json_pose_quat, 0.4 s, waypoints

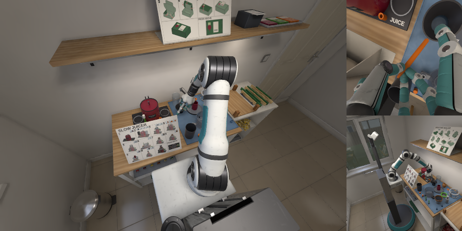R 580 -134 198, 3 31 -95, -59 -76 -27, 4, tips 0 -10 146, 90 -29 145, 6 8 147, -6 8 147, -90 -29 145. Base. Head -20 52. Camera 14 160 912, 58 -21 -79, -34 -94 0
{"arm": {"position": [0.580, -0.134, 0.198], "rotation": [0.156, -0.939, 0.306, 0.036], "gripper": 0.004, "thumb": [0.000, -0.010, 0.146], "index": [0.090, -0.029, 0.145], "middle": [0.006, 0.008, 0.147], "ring": [-0.006, 0.008, 0.147], "little": [-0.090, -0.029, 0.145]}, "base": [0.000, 0.000, 0.000], "head": [-0.349, 0.907]}

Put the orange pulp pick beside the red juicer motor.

{"arm": {"position": [0.610, -0.070, 0.187], "rotation": [0.248, -0.841, 0.468, 0.108], "gripper": 0.008, "thumb": [0.000, 0.011, 0.132], "middle": [-0.006, -0.012, 0.131], "ring": [0.006, -0.011, 0.131]}}
